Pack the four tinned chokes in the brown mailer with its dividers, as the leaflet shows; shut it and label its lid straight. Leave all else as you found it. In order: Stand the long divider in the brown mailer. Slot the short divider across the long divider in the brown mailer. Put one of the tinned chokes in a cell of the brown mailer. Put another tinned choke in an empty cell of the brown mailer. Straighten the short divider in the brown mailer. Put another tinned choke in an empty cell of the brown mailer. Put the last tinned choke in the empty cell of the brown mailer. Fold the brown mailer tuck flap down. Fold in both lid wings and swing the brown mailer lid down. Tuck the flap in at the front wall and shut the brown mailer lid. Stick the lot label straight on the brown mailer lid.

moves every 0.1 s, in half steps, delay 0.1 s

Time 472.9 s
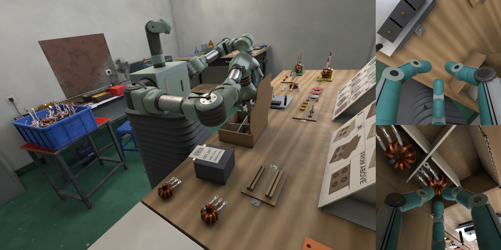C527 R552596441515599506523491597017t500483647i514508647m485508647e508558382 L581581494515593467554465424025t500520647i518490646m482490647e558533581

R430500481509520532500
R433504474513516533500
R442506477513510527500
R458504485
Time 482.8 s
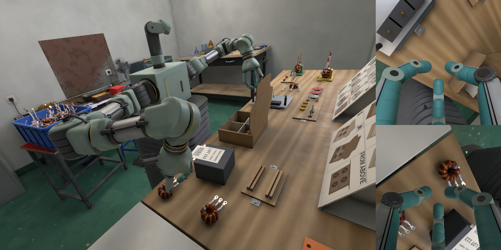C527 R473597345475594522521483596023t500480647i517510646m483510647e418550343 L581581493515593467554465424025t500520647i518490646m482490647e558533581

R464582531
R467574528500496500500
R472564525
R480542519
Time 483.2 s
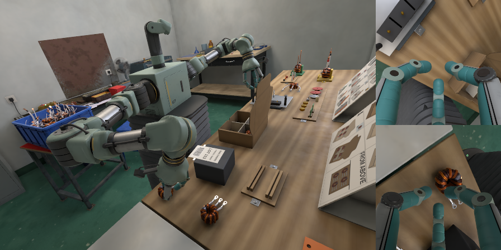C527 R467611349473594522519483597023t500480647i517510646m483510647e413555344 L581581493515593467554465424025t500520647i518490646m482490647e558533581

R488522511
R494508505
Ri501500501
hold
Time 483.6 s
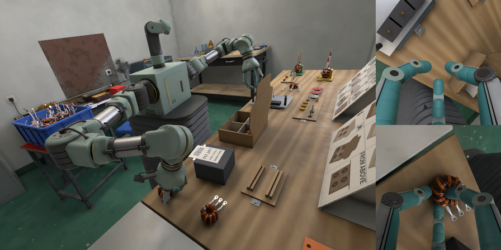C527 R466613350473594522518483597023t500480647i516510646m483510647e412556345 L581581493515593467554465424025t500520647i518490646m482490647e558533581

hold
Rt500505500i502500501m505497500
hold
Rt500505500m501499500
Rt500503498i495497498m505497497
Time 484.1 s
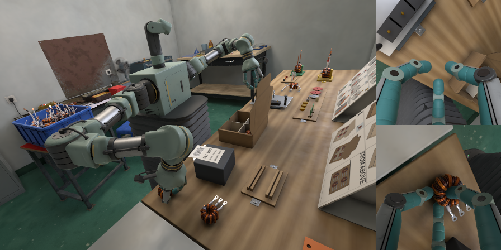C527 R466614350473594522519483597020t500483647i517510646m485509647e412556345 L581581493515593467554465424025t500520647i518490646m482490647e558533581

Rt500509495i487492493m513493492
Rt500514492i480488488m520489488
R498490501t500515492i479488488m520490488
R498476501
R499464502501494498500
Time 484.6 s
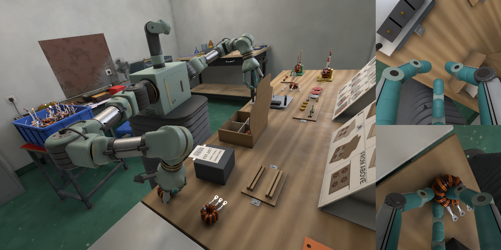C527 R466613350473594522518483597017t500485646i516510646m486506646e411556345 L581581493515593467554465424025t500520647i518490646m482490647e558533581

R501458504502486494500i480488488m520492489
R504458507505474491500m520493489
R509462513505464489500
R515464519506456487500
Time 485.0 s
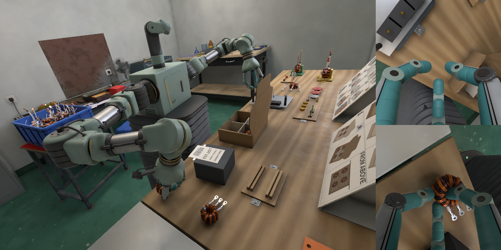C527 R466608351474594521510481598016t500485646i516510646m487506646e411554345 L581581493515593468554465424025t500520647i518490646m482490647e558533581

R521466527506450485500
R528464533508448486500
R532460541508448486500
R536456546508448486500m520494489
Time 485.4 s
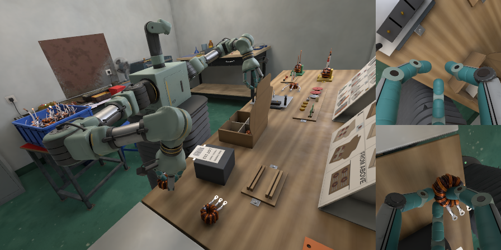C527 R470602355477596517480478595016t500485646i516509646m487507646e414552344 L581581493515593468554465424025t500520647i518490646m482490647e558533581

R540456549506448485500
R543456552506448485500
R546456556506448487500
R547456560506448487500
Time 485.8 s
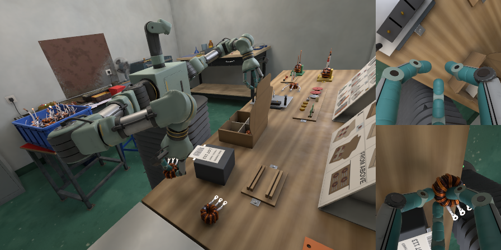C527 R477596363480597515452477585016t500485646i516509646m487507646e420550343 L581581493515593468554465424025t500520647i518490646m482490647e558533581

R549456560506448487500m520495489
R548460562506448487500
R548462562506448487500
R548462564508448488500
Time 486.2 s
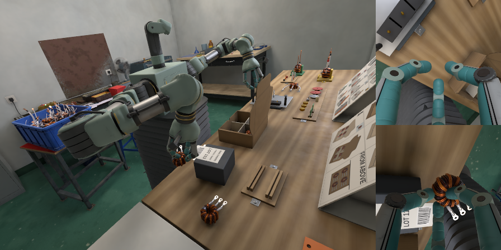C527 R485590372482598512429479568016t500485646i516509646m487507646e430547343 L581581493515593468554465424025t500520647i518490646m482490647e558533581

R548464564508448488500
R548468564508448488500
R548470564505448489500
R548474564505448489500t501513493m520495489
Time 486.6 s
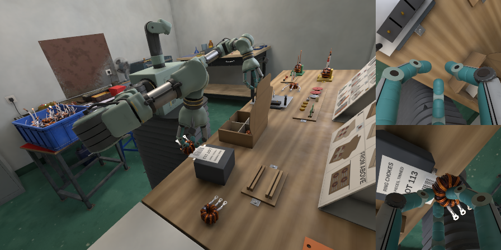C527 R493585382485598511412482544016t500485646i516509646m487507646e441544343 L581581493515593467554465424025t500520647i518490646m482490647e558533581

R548476564505448489500
R546478564506448487500
R546482564506448487500
R546484564506448487500
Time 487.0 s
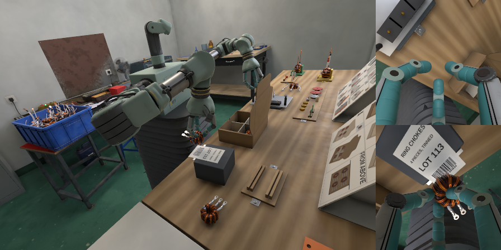C527 R500582392488599510402487518016t500485645i516509646m487508646e452541345 L581581493515593467554465424025t500520647i518490646m482490647e558533581

R544488563505448489500t501512494
R544492563507446490500
R544494563505446489500
R544496563506448487500
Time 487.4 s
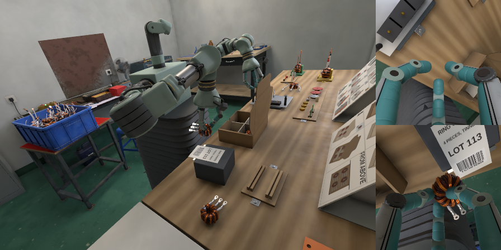C527 R507581400491599510401492493016t500485645i516509646m487508646e463540349 L581581493515593467554465424025t500520647i518490646m482490647e558533581

R544498563506448487500
R543500565508448488500
R543504565506448487500
R545506566506448487500
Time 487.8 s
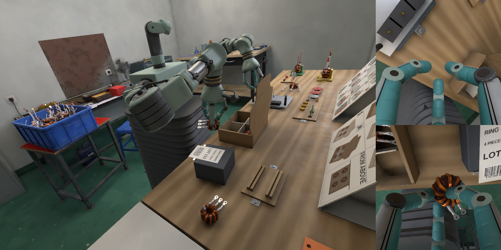C527 R514582410494599512406498465016t500485645i516509646m487508646e473540353 L581581494515593467554465424025t500520647i518490646m482490647e558533581

R545508566506448487500
R546508568506448487500t501512494i478489487m520496490
R546510568506448487500t501511494
R548510571506448485500t501511494
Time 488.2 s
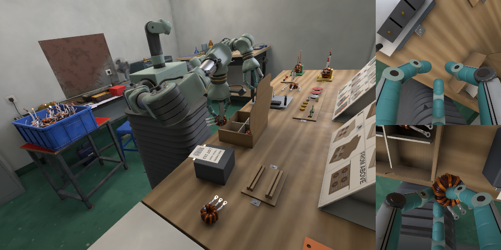C527 R522583422497599514422506438016t500485645i516510646m487508646e483540359 L581581494515593467554465424025t500520647i518490646m482490647e558533581

R550512571506448485500t501511495
R552512572506448485500t501511495
R553512574505448485500t501511495
R555512575505448485500t501511495
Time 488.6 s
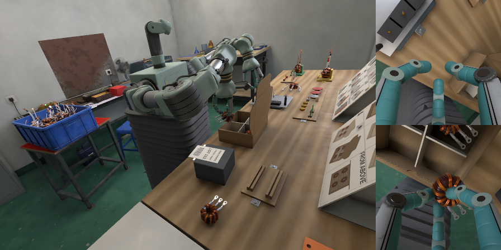C527 R530585432500599516440513421016t500485646i516510646m487508646e493541366 L581581494515593467554465424025t500520647i518490646m482490647e558533581

R554514577505448483500t501511495m519496490
R556514577505448483500t501511495
R558514578505448483500t501511495
R558512578505450483500t501511495
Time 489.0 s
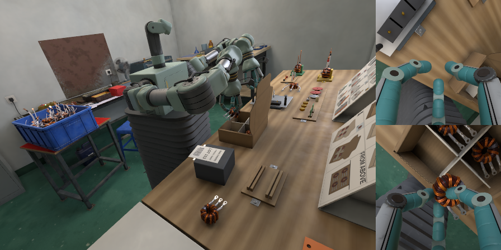C527 R539588444503598519466519408016t500486646i516510646m487508646e502542375 L581581494515593467554465424025t500520647i518490646m482490647e558533581

R556512577503452482500t501510495
R546508564503462484500t502510494
R528504540501476490500t502510494
R511500518502488494500t502510494
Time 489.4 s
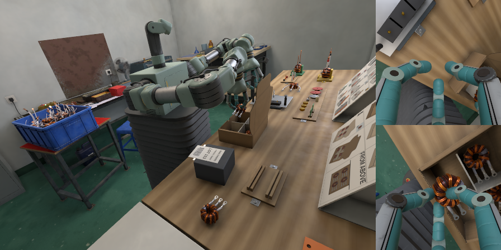C527 R548590455506597522491522403016t500486646i516510646m487508646e508543383 L581581494515593467554465424025t500520647i518490646m482490647e558533581

Rt502510495
Rt502510495i478489486
Rt502510495
Rt502510495
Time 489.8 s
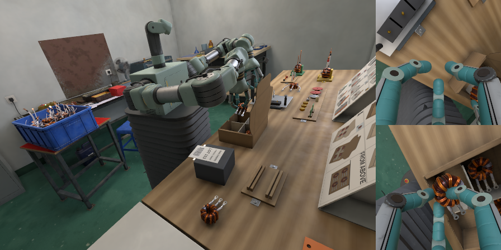C527 R549591457507597523494523403016t500486645i516510646m487508646e508543384 L581581493515593467554465424025t500520647i518490646m482490647e558533581

Rt502510495
Rt502510495
Rt502510495
R495496496t502510495i477489486
Rt502509495
Rt502509495m519497490
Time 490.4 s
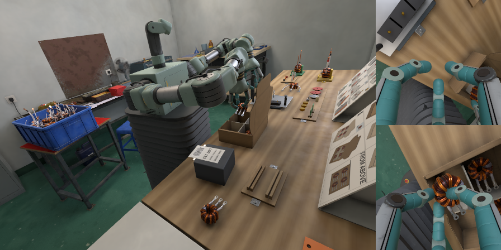C527 R549591456507597523494523403016t500486645i516510646m487508646e508543383 L581581494515593467554465424025t500520647i518490646m482490647e558533581

Rt502509496
Rt502509496
Rt502509496
R498500499t502509496
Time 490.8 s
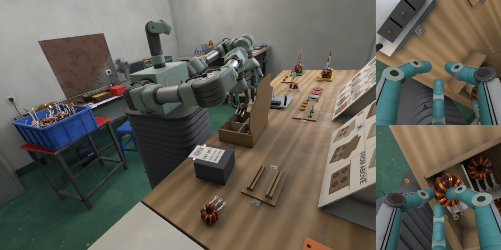C527 R549591456507597523494523403017t500486645i516510646m487508646e508543383 L581581494515593467554465424025t500520647i518490646m482490647e558533581

R499514496499500502500t502509496
R498534491499500504500t502509496
R498548491t502509496
R498556493499500504500t502509496
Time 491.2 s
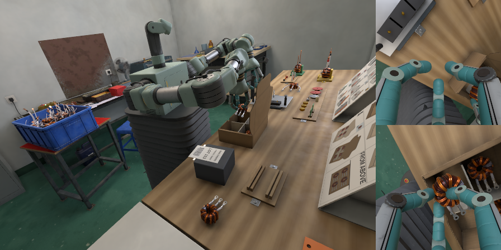C527 R549595456505597523494523403017t500486646i516510646m487508646e508546383 L581581494515593467554465424025t500520647i518490646m482490647e558533581

R497556495t502509496
R497558497t502509496
R498554499t502509496e502546499
R496550499t502509495
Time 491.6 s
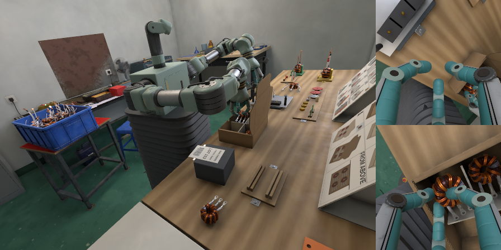C527 R549604455504597522494522403017t500486646i516510646m487508646e509552383 L581581494515593467554465424025t500520647i518490646m482490647e558533581

R498534499t502509495
Rt502509495
R498504499t502509496
Rt502509496
